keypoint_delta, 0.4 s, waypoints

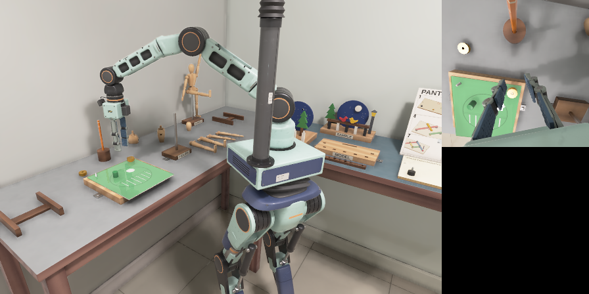R -411 460 1088, 0 100 0, 20 0 98, 46. Base. Camera 1438, 0 40 92, 100 -1 0

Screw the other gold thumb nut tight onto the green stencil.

R499501499501499501501499501 B479550500
